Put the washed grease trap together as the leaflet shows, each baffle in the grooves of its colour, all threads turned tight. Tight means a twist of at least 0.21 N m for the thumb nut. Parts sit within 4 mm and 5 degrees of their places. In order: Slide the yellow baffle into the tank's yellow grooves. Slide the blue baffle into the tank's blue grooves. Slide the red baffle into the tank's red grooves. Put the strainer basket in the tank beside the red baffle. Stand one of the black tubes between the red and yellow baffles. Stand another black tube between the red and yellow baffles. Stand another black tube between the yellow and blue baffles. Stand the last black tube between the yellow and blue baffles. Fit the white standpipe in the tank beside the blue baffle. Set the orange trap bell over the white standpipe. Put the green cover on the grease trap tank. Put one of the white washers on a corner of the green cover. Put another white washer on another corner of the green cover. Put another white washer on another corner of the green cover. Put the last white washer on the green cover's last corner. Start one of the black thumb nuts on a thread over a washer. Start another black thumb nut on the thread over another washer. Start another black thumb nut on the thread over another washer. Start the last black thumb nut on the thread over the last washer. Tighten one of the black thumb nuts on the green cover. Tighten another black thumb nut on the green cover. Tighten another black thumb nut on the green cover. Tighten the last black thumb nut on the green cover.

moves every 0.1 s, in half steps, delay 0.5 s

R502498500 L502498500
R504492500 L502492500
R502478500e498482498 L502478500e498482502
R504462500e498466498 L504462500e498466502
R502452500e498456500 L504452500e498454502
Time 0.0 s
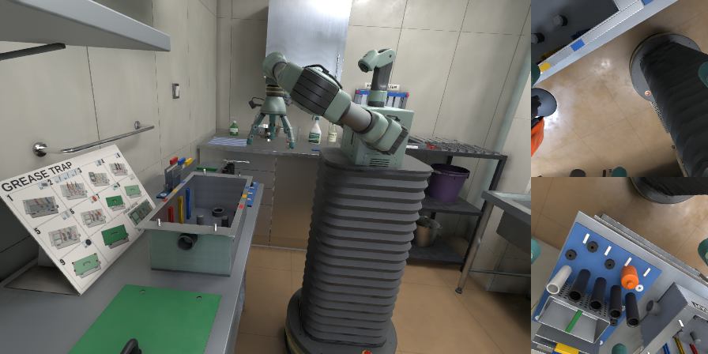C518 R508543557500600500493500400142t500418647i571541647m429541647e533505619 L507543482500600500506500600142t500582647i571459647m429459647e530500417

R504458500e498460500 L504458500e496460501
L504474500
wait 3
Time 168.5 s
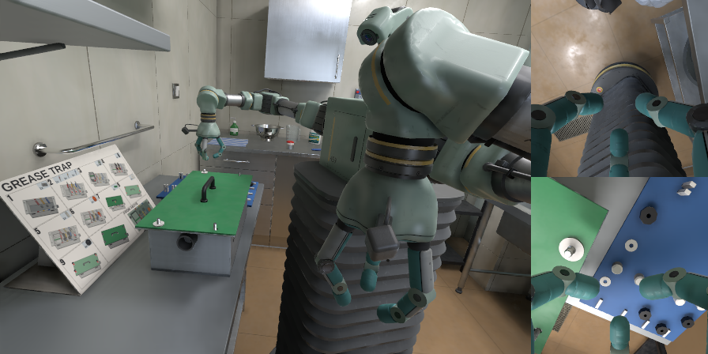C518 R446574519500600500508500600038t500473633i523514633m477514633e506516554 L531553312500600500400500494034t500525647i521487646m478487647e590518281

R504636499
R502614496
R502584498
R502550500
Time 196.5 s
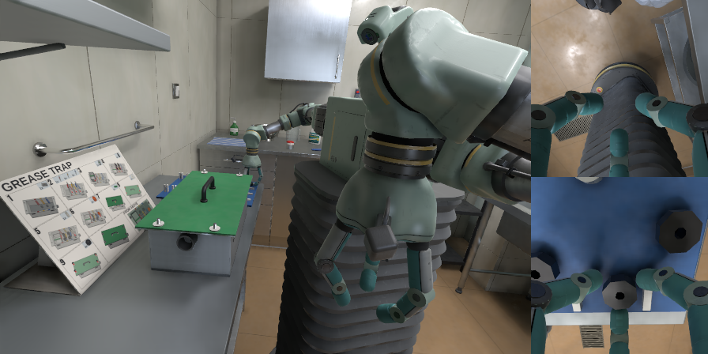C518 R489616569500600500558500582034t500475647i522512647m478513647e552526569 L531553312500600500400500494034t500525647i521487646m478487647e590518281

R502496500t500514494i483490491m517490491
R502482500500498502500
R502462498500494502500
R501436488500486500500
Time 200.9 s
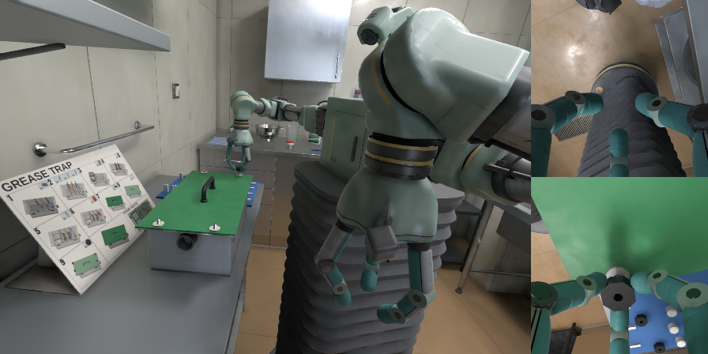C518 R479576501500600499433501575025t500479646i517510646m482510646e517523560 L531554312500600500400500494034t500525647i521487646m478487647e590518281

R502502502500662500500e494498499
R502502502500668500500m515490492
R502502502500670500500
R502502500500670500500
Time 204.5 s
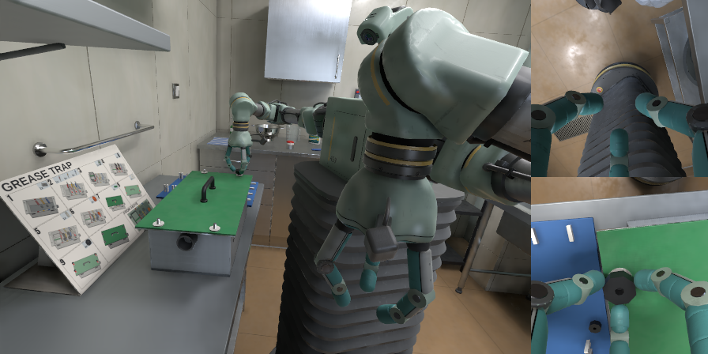C518 R479576501501600499437500422032t500476646i521512647m479512646e516527560 L531554312500600500400500494034t500525647i521487646m478487647e590518281

R496518612500452500500
R495530604500450502500
R494538596500450502500
R495542590502448502500e541488509
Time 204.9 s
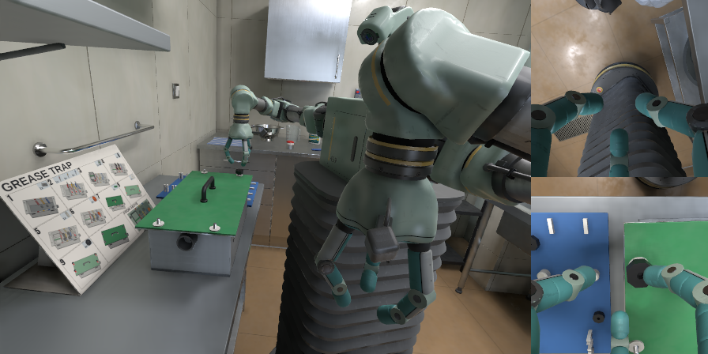C518 R479570508501600499445500416049t500467647i529516647m472516646e522524563 L531554312500600500400500494034t500525647i521487646m478487647e590518281

R495544586502448502500e533494506
R496546582502448502500
R496548580500448502500
R498550578500448502500
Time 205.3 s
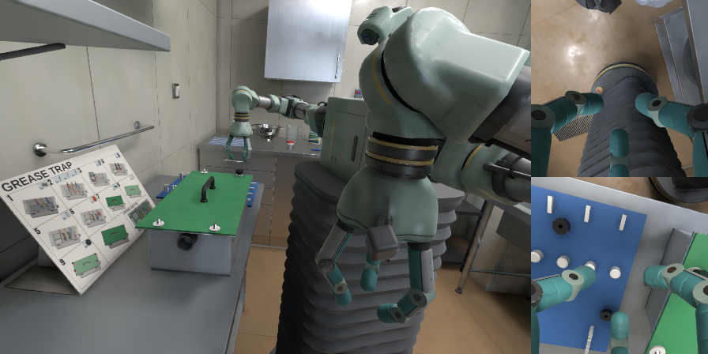C518 R478572525502600499467500406049t500467647i528516646m472516646e534520567 L531553312500600500400500494034t500525647i521487646m478487647e590518281

R498550578500450500500
R498552578502450500500
R498554578502450500500
R500558581502448502500
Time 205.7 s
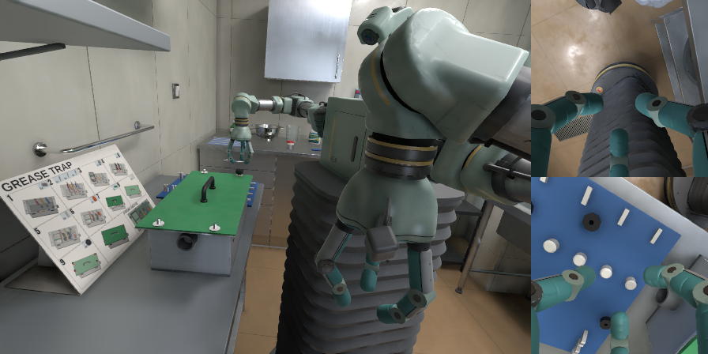C518 R477579539501600500494500400049t500467647i528516646m472516646e541518568 L531554312500600500400500494034t500525647i521487646m478487647e590518281

R500560583500448502500
R499566589500448502500
R499570593500450502500
R500574595502454500500
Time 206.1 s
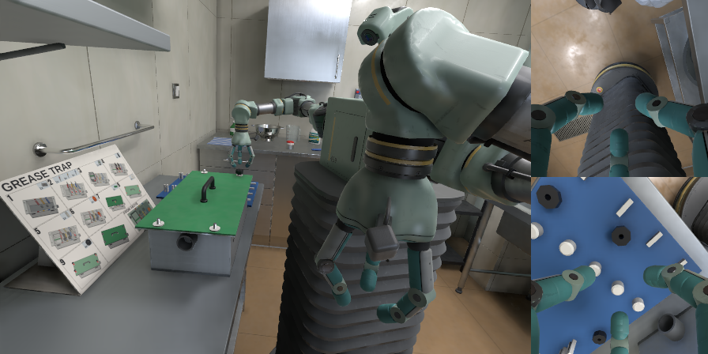C518 R477586551501600500520499402049t500467647i528516646m472516646e543517568 L531553312500600500400500494034t500525647i521487646m478487647e590518281

R501572591502460502500
R501562575502468500500
R501546555502478502500
R502528532
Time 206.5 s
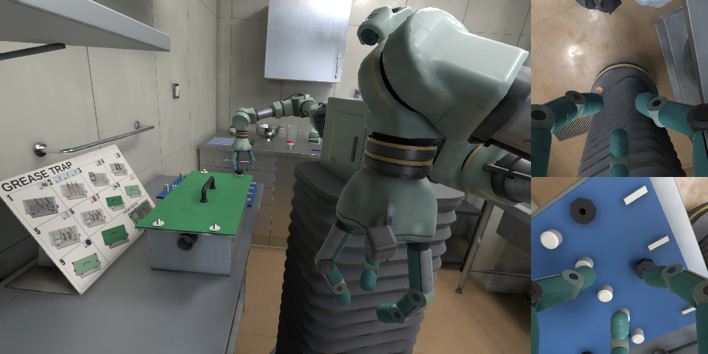C518 R476596563501600500546499411049t500467647i528516646m472516646e543517568 L531553312500600500400500494034t500525647i521487646m478487647e590518281

hold
R501502504500498500500
hold
hold
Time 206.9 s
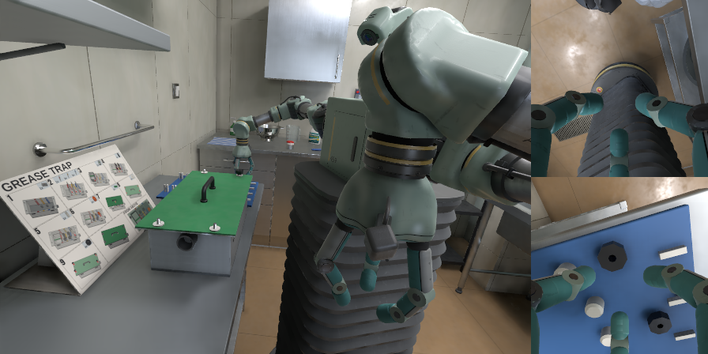C518 R476607577501600500564499423049t500467647i528516646m472516646e539520568 L531553312500600500400500494034t500525647i521487646m478487647e590518281

hold
R504516499t500504500i497498500m503498500
R504532497500500502500t500505500i496498500m504498500
R504534497t500505500i496498500m504498500
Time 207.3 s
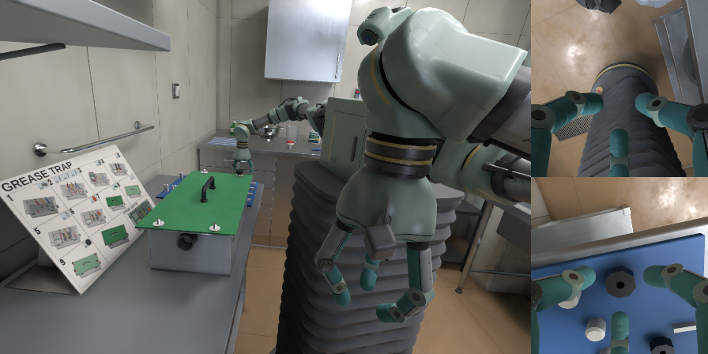C518 R476611581500600500568500427049t500467647i528516646m472516646e538521568 L531553312500600500400500494034t500525647i521487646m478487647e590518281

Rt500505500i496498500m504498500
Rt500505500i496498500m504498500
Rt500505500i496498500m504497500
Rt500505500i496498500m504497500
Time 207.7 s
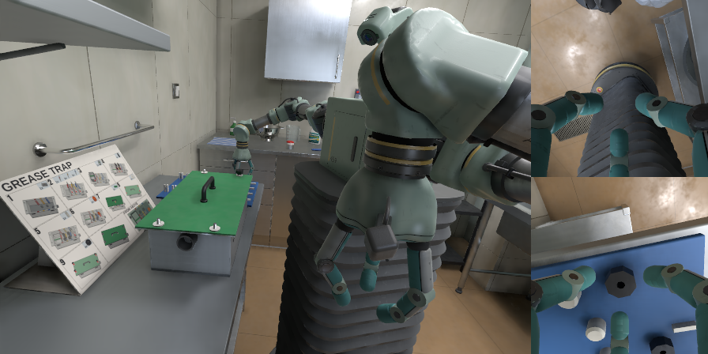C518 R476611581500600500568500427048t500468647i528516646m472516646e537521567 L531553312500600500400500494034t500525647i521487646m478487647e590518281

Rt500505500i496498500m504497500
Rt500505500i496498500m504498500
Rt500501500i499499500m501499500
Rt500505497i493495496m507496496
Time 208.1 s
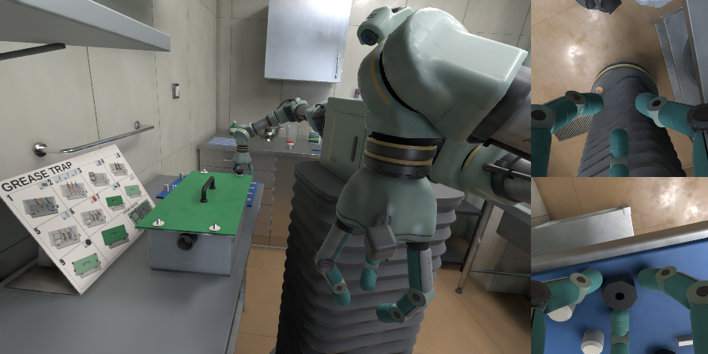C518 R476616581500600500568500427036t500475647i523513646m477514646e536522567 L531553312500600500400500494034t500525647i521487646m478487647e590518281

R502496500t500510495i487492493m513492493
R502484500t500513493i484490491m516490491
R502466498500496500500t500513494i485491492m515491492
R499442492500484500500
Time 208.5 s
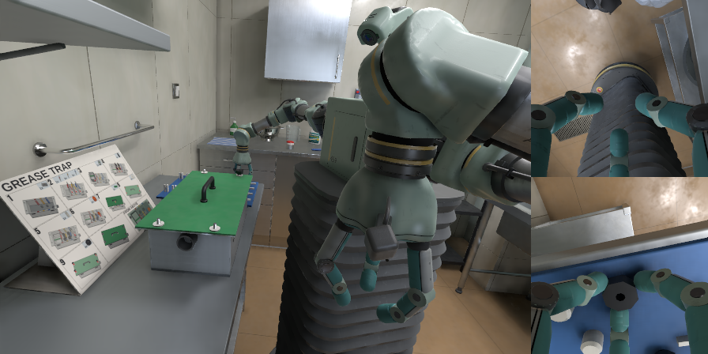C518 R476616581500600500568500427028t500479647i520512647m480511647e536522567 L531553312500600500400500494034t500525647i521487646m478487647e590518281

R494422481502466500500t500512495
R486402464500442500500
R477390443500420500500e514490504
R469390424500402500500
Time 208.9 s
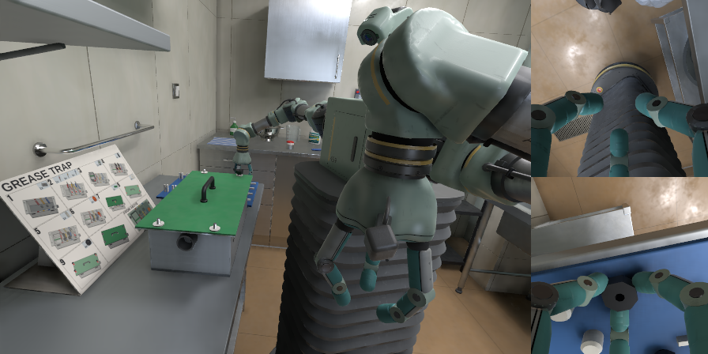C518 R476616581500600500568500427025t500480646i518511646m482511646e536522567 L531553312500600500400500494034t500525647i521487646m478487647e590518281

R464398413500392500500
R461414405500386500500
R462428403500382500500
R462442399500382500500
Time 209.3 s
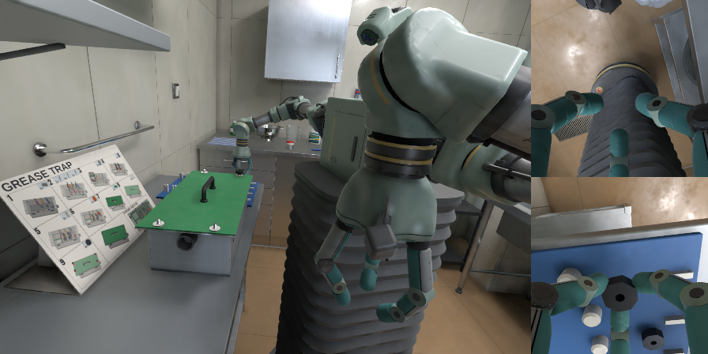C518 R475606578500600500578500437025t500480646i518511646m482511646e539519568 L531553312500600500400500494034t500525647i521487646m478487647e590518281

R462454397500380500500
R462462397500382500500
R463468395498380500500
R463470395498382500500
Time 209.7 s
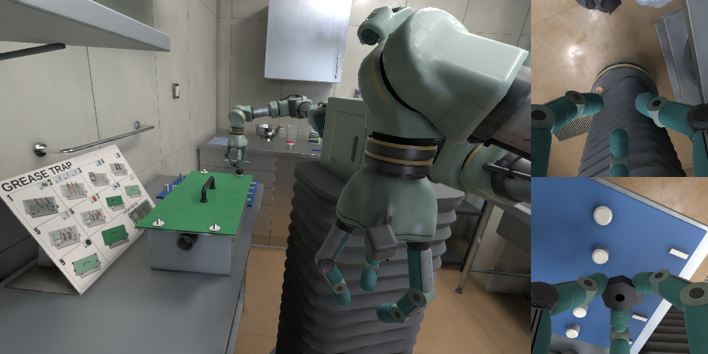C518 R470591566500600500599500485025t500480646i518511646m482511646e539519568 L531553312500600500400500494034t500525647i521487646m478487647e590518281

R461470392498380500500
R461468390500382500500
R460466386500382502500
R458460380500382502500e405512452
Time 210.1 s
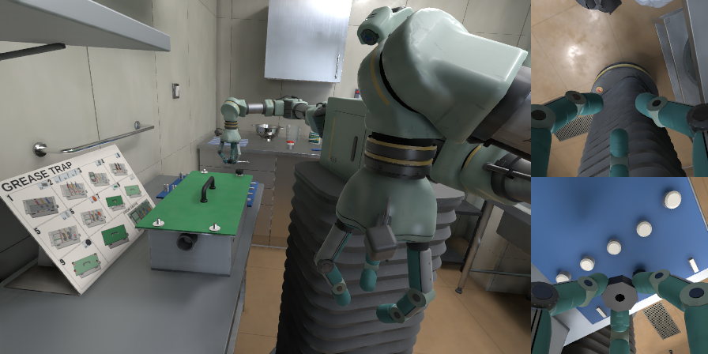C518 R463583551500600500589500546025t500480646i518511646m482511646e532521566 L531553312500600500400500494034t500525647i521487646m478487647e590518281

R457454376498384500500i486491493m514490493
R457450376500394500500
R460448382500410500500
R468456403500432500500
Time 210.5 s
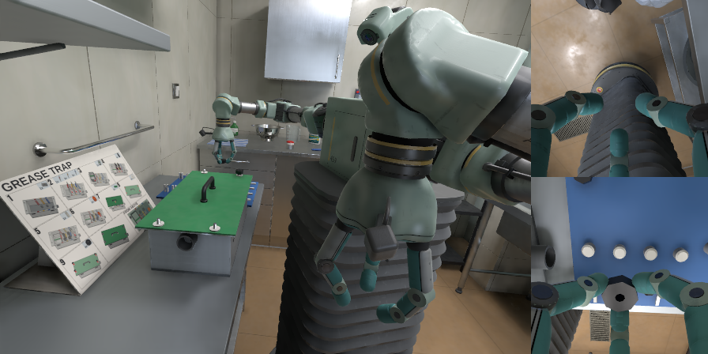C518 R457579535500600500545500589025t500480646i518511646m482511646e521526562 L531553312500600500400500494034t500525647i521487646m478487647e590518281

R477464427500454500500
R485478456500474500500
hold
hold
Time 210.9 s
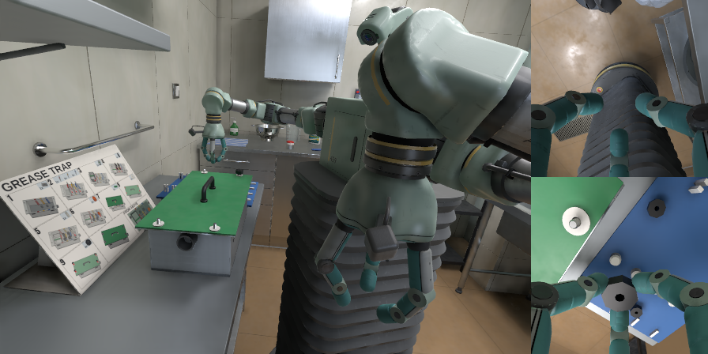C518 R450573517500600499486501599025t500480646i518511646m482510646e507527555 L531554312500600500400500494034t500525647i521487646m478487647e590519281

R502496498498498502500
hold
hold
R502498500500500500500
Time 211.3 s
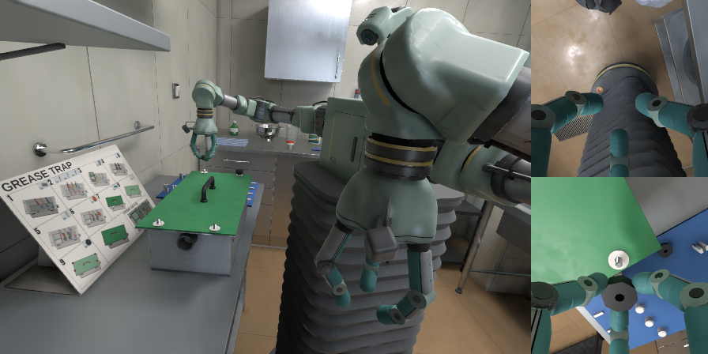C518 R445567503501600500457500590025t500480646i518511646m482510646e497525548 L531554312500600500400500494034t500525647i521487646m478487647e590519281

hold
R502506502
R502514502i487490493
R502530502
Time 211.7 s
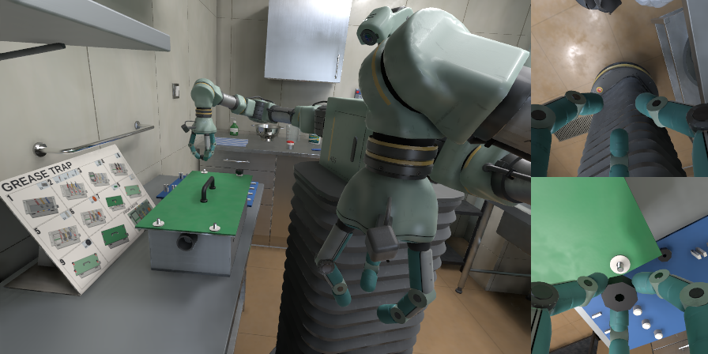C518 R445567502500600499455501589025t500480646i518511646m482510646e497525547 L531553312500600500400500494034t500525647i521487646m478487647e590519281

R502542502
R502548502
R502548502
R502540502
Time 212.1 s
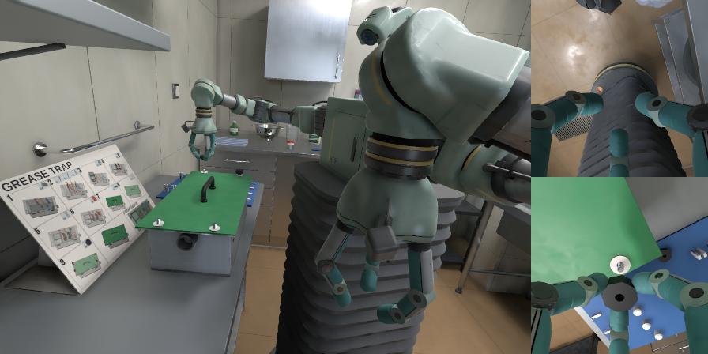C518 R445567502500600499455501589025t500480646i518511646m482510646e496525547 L531554312500600500400500494034t500525647i521487646m478487647e590519281

R504532500500502500500
R504520500500514500500
R502510500500532500500
R502504500500572500500
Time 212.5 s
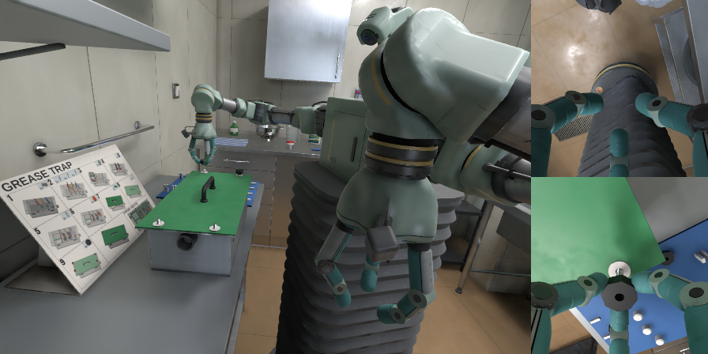C518 R445573503501600500455501589025t500480646i518510646m482510646e497528548 L531554312500600500400500494034t500525647i521487646m478487647e590519281

R502502500500614500500
R500502500500644500500t500513494m513489493
R500502500500662500500e499532494
R500502500500668500500
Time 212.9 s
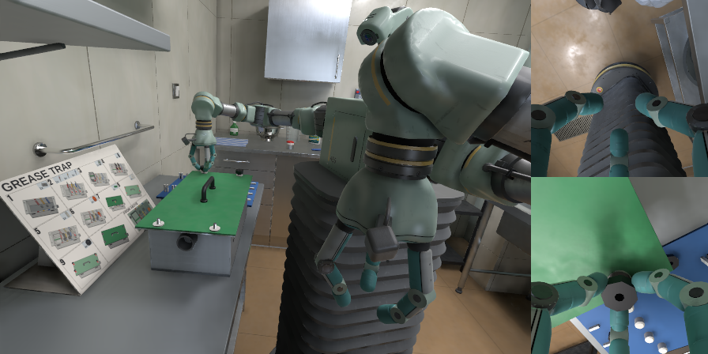C518 R445578503501600500456501590025t500480646i518510646m482510646e498530548 L531554312500600500400500494034t500525647i521487646m478487647e590519281

R500502500500670500500
R500502502500670500500
R500502502500670500500e496540487
R500502502500668500500
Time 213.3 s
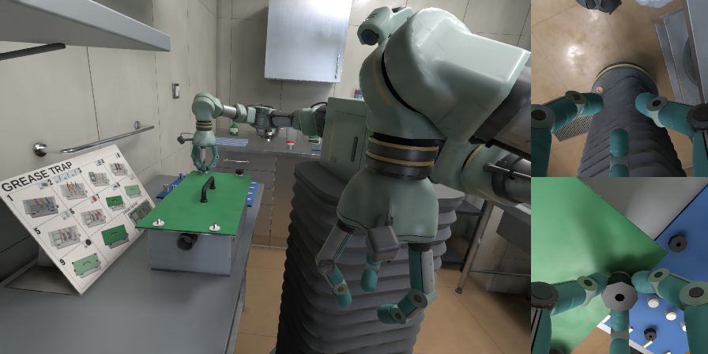C518 R445579503500600499501501600025t500480646i519510646m482510646e498532548 L531554312500600500400500494034t500525647i521487646m478487647e590519281

R500502502500664500500
R500502502500660500500e495518491
R502502502500656500500e497504496
R502502502500656500500
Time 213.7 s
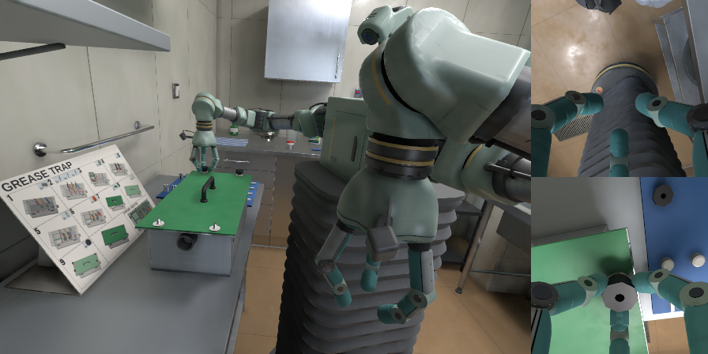C518 R445579503500600499577501564025t500480646i519510646m482510646e498537547 L531554312500600500400500494034t500525647i521487646m478487647e590518281

R502500502500658500500e496498498
R502502502500662498500e495498495
R502502502500662498500e494494497
R502502502500664498500e496496498
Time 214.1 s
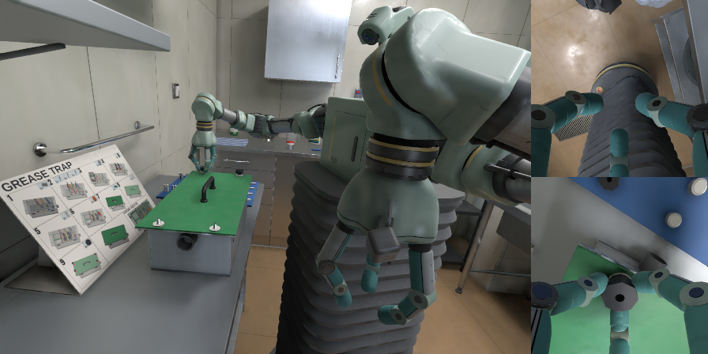C518 R445579503499600500599501483025t500480646i519510646m482510646e497542545 L532554312500600500400500494034t500525647i521487646m478487647e590518281

R502502502500664500500e496498498
R502502502500662500500
R504502502500660500500e497504496
R504502502500648500500e498502498
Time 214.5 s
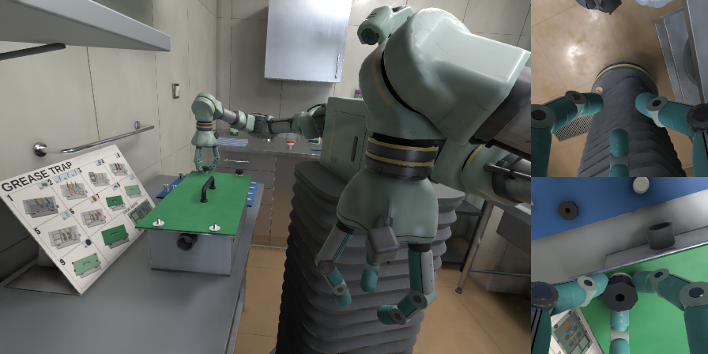C518 R445579503499600500556501417025t500480646i519510646m482510646e497541545 L531554312500600500400500494034t500525647i521487646m478487647e590518281

R504500502500608500500
R502500502500564500500i486492493m512488492
hold
hold
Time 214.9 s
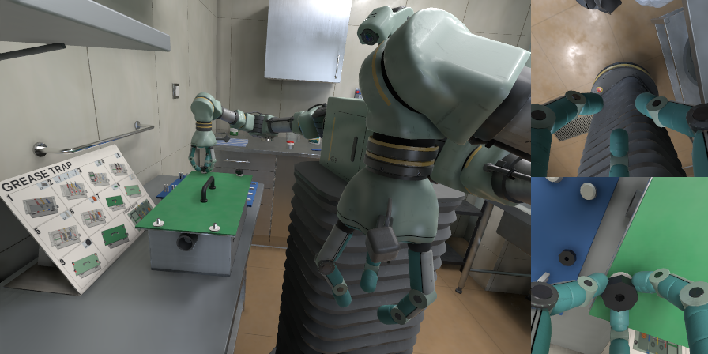C518 R444579503500600501475501403025t500480646i519510646m482510646e497541545 L531554312500600500400500494034t500525647i521487646m478487647e590518281

hold
hold
Rt500509496i490494496m509492495
R502496502t500503499i497498499m503498499e498488502
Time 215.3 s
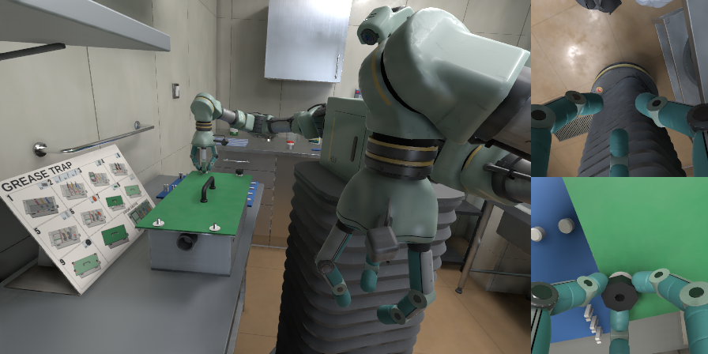C518 R445579503500600501422501437025t500480646i519510646m482510646e497541545 L531554312500600500400500494034t500525647i521487646m478487647e590518281

R502484502t500499500i501500500m499500500e498476504
R502470502t500498500i502501500m498501500e497464506
R501456506500492500500t500497500i503502500m497501500e494456503
R499450512498480500500t500495500i503502500m496502500e499448508
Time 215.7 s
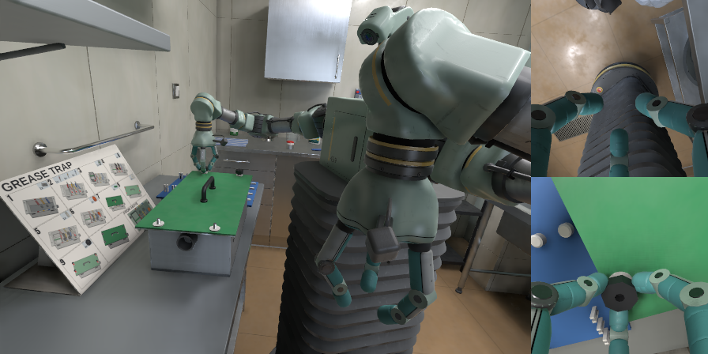C518 R445579503500600501419501441025t500480646i518511646m482510646e497541545 L531554312500600500400500494034t500525647i521487646m478487647e590518281

R493454525498464500500t500490500i508505500m492505500e503448510
R487462541498446500500i506504500
R479480558500426500500
R475498569500410500500i502501500
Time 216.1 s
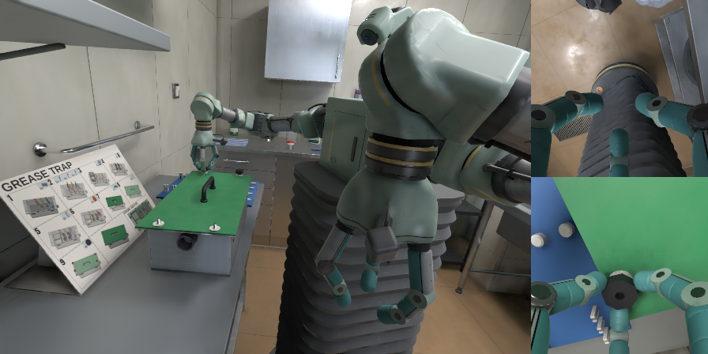C518 R444578503500600501419501441029t500478646i520512646m480511646e496538545 L531554312500600500400500494034t500525647i521487646m478487647e590519281

R473516571500396500500
R475530569498388500500
R478542562498382500500
R481548556498380500500
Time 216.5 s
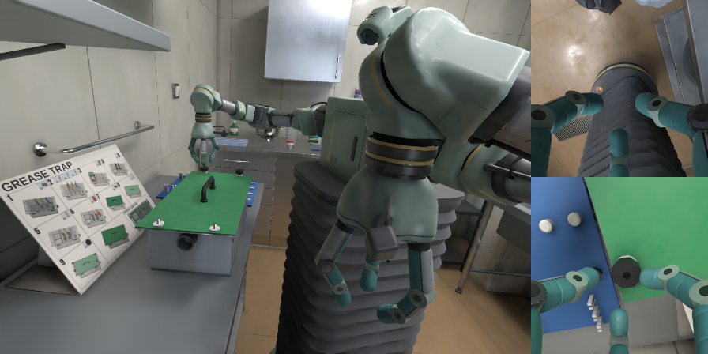C518 R443571506500600500429501430045t500469646i526515646m474515646e497530547 L531554312500600500400500494034t500525647i521487646m478487647e590518281

R482552548500380500500
R484554544500380500500
R483558538500380502500
R484560532500380502500
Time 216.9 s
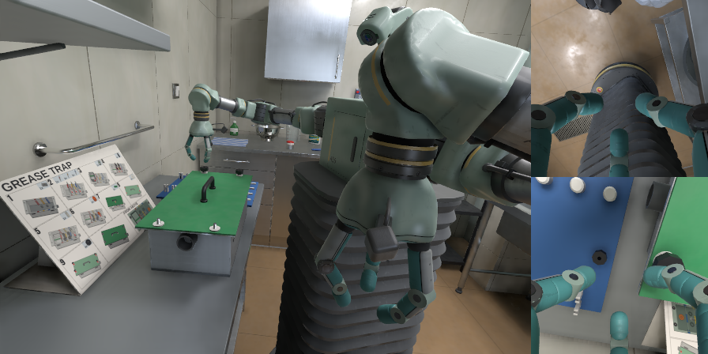C518 R439572516501600500471500404049t500467646i528516646m472516646e499527549 L531554312500600500400500494034t500525647i521487646m478487647e590519281

R483564526500380502500
R482568518500380502500
R481572506500380500500
R483578492500380500500
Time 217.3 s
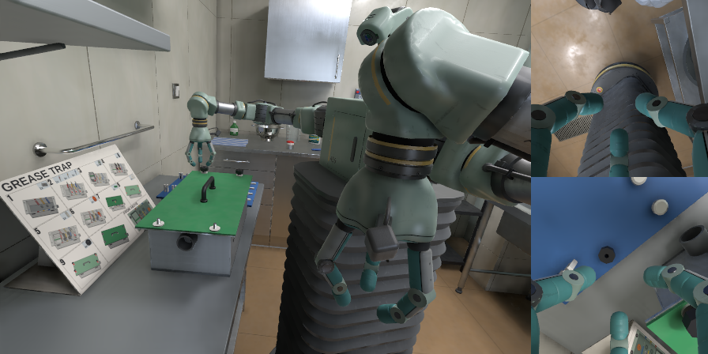C518 R436580524501600500533500406049t500467646i528516646m472516646e501528550 L531553312500600500400500494034t500525647i521487646m478487647e590519281

R482582480500384500500
R486584470498390500500
R489576472498410502500
R495562479500434502500
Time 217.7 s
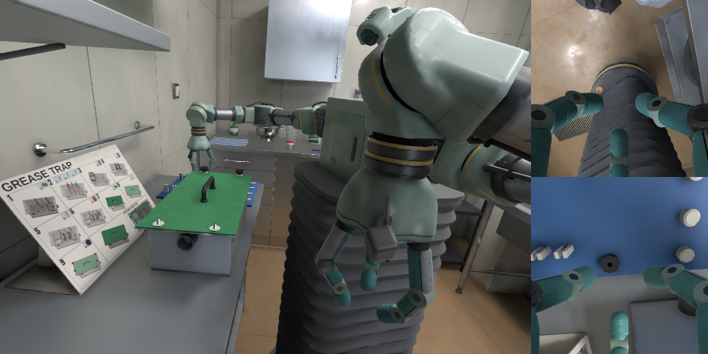C518 R433590529501600500582499443049t500467646i528516646m472516646e500530550 L531553312500600500400500494034t500525647i521487646m478487647e590519281

R499540490500462502500
hold
hold
hold
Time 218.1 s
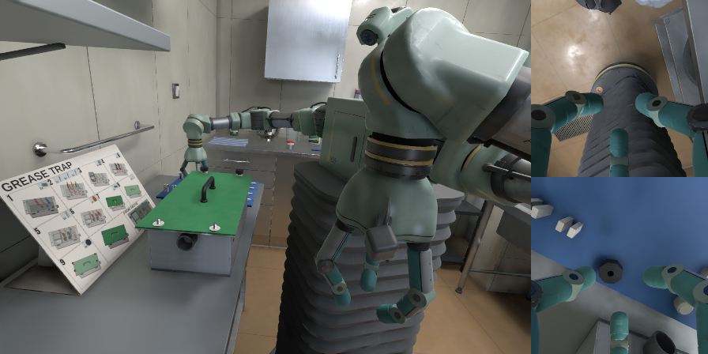C518 R430603527501600500600499501049t500467646i528516646m472516646e497534547 L531554312500600500400500494034t500525647i521487646m478487647e590519281

hold
hold
R502516498t500504500i496498500m503498500
R502532498500500502500
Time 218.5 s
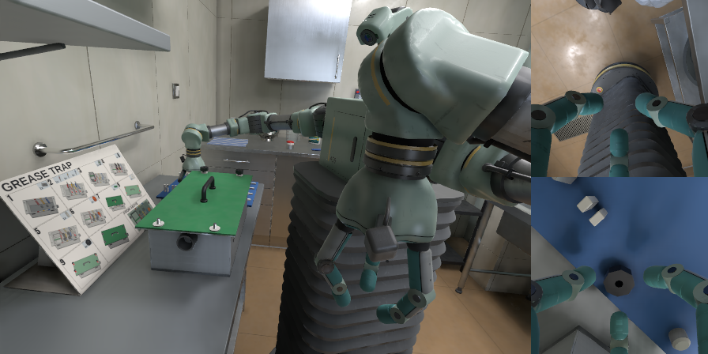C518 R429611524501600500596499529049t500467646i528516646m472516646e495537544 L531554312500600500400500494034t500525647i521487646m478487647e590519281

R504534499t500504500m503498500
Rt500504500i497498500m503498500
Rt500504500i497498500m503499500
Rt500504500i497498500m503499500
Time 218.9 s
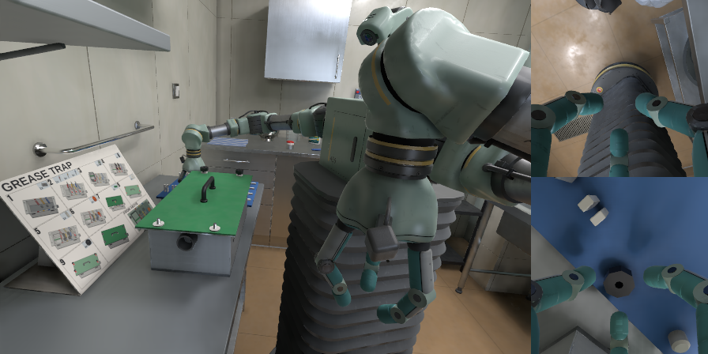C518 R429611524500600500595499530049t500467646i528516646m472516646e495537544 L531553312500600500400500494034t500525647i521487646m478487647e590519281

Rt500504500i497498500m503499500
Rt500504500i497498500m503498500
Rt500504500i497498500m503498500
Rt500504500i496498500m503498500
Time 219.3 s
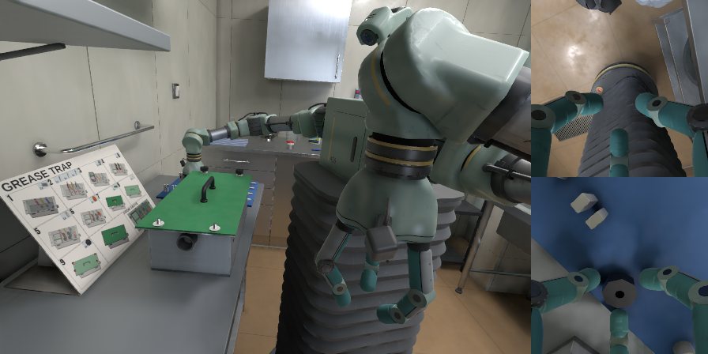C518 R429615524500600500596500530040t500472646i524514646m475514646e495540544 L531554312500600500400500494034t500525647i521487646m478487647e590519281

Rt500499500i501500500m503498500
R502494500t500501500i499499500m501500500
R502480500t500506498i493495497m506497498
R500458500500496500500t500511496i486492494m511494495
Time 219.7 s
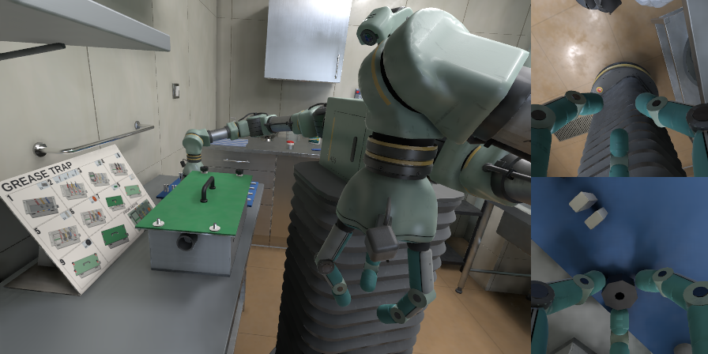C518 R429616524500600500595500530032t500477646i521512646m479512646e495540544 L531554312500600500400500494034t500525647i521487646m478487647e590519281

R500424498500488500500t500509496i488493494m510494495
R501392494500478500500
R502368484500468500500
R503356474500460500500i490494495
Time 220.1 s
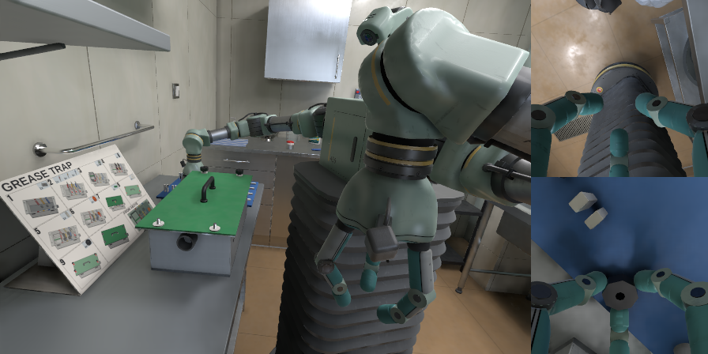C518 R429616524500600500595500530029t500478647i520512647m481511646e495540544 L531554312500600500400500494034t500525647i521487646m478487647e590519281

R503358460500454500500
R502366448500450500500
R502384432500448500500
R504400418500448500500
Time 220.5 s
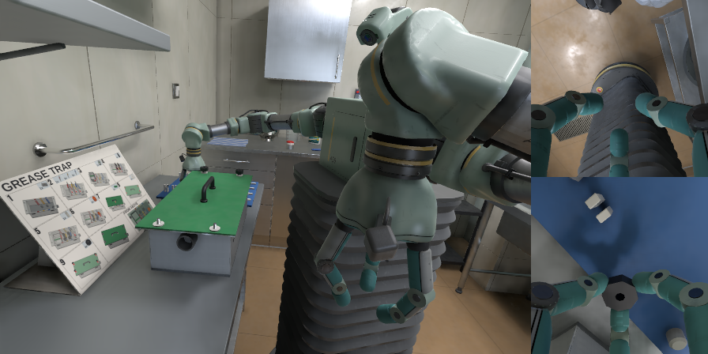C518 R429607524500600500594500534026t500480646i518511646m482511646e496536545 L531554312500600500400500494034t500525647i521487646m478487647e590519281

R506420406500448498500
R506436400500448498500
R507452396500448500500
R509464394500448500500
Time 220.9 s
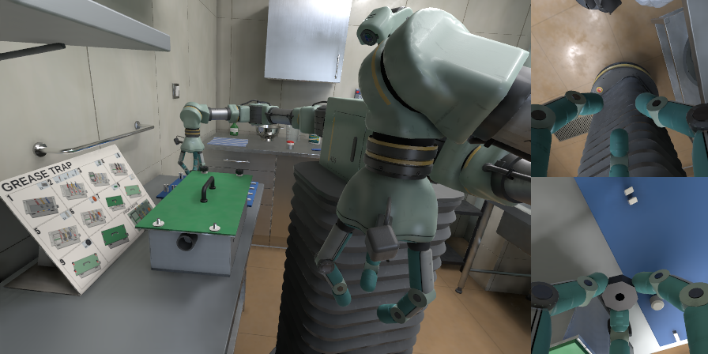C518 R429586519499600500584501554026t500480646i518511646m482511646e495526546 L531553312500600500400500494034t500525647i521487646m478487647e590519281

R511476395500448500500i491493495m509494495
R511482393500448500500
R511488395500448500500
R511490395498448500500
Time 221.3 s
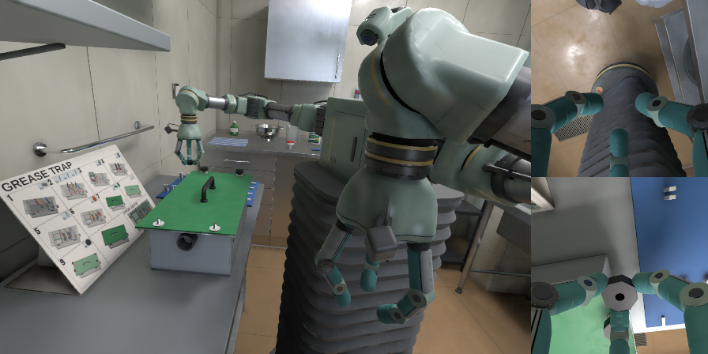C518 R429573505500600500566500575026t500480646i518511646m482511646e490520541 L531554312500600500400500494034t500525647i521487646m478487647e590519281

R513492397498448500500
R513496397498448500500
R513498397500446500500
R515500395500446500500
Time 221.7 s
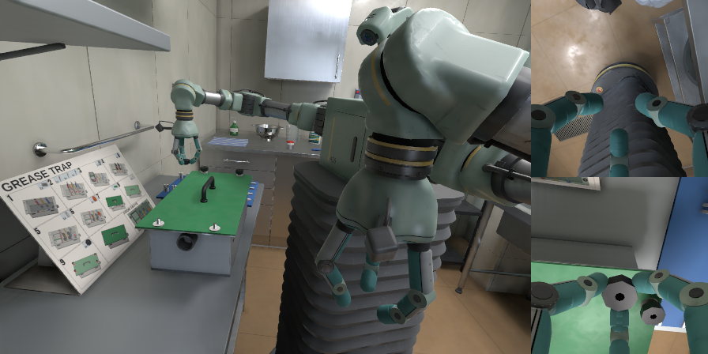C518 R430569489500600500543500590026t500480646i518511646m482511645e484517534 L531554312500600500400500494034t500525647i521487646m478487647e590519281

R515500395500448500500
R515502393498448500500
R515502393498448500500
R515502391498448500500
